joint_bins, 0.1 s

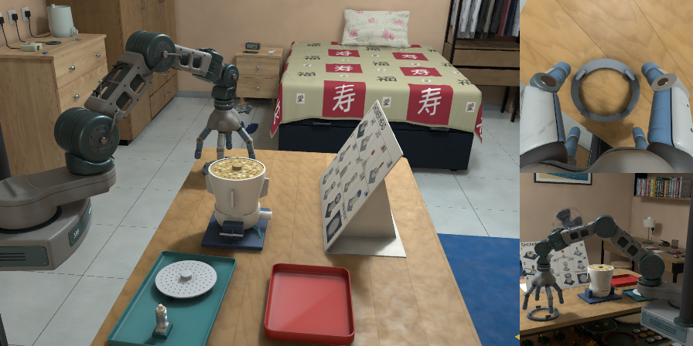R joints -36 -14 44 75 0 61 147, 506 460 57, 0 1 -100, -14 -99 -1, 157, tips 0 -88 157, 88 0 158, 0 88 158, -88 0 158. Torso joints 590. Base. Camera 554 -1037 675, 4 91 -41, 100 -4 1

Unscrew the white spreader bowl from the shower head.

132 127 116 137 129 131 126 250 128 128 128 128 128 128 128 128 128 128 128 128 128 128 128 128
